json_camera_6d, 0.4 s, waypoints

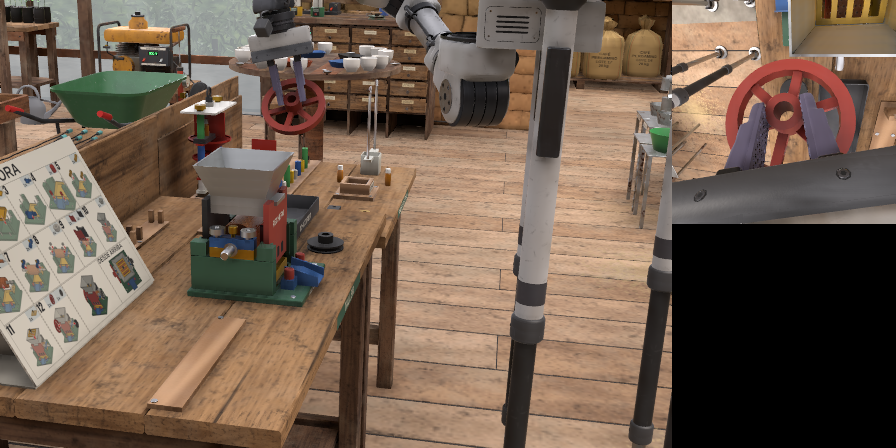R -83 -235 1622, 18 95 24, -98 17 5, 29. Base. Camera 1399, 2 -95 -30
{"arm": {"position": [-0.083, -0.235, 1.622], "rotation": [-0.009, 0.250, -0.968, -0.984, 0.171, 0.053], "gripper": 0.029}, "base": [0.000, 0.000, 0.000]}

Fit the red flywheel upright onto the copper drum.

{"arm": {"position": [-0.144, -0.188, 1.473], "rotation": [-0.013, 0.605, -0.796, -0.969, 0.190, 0.160], "gripper": 0.000}, "base": [0.000, 0.000, 0.000]}
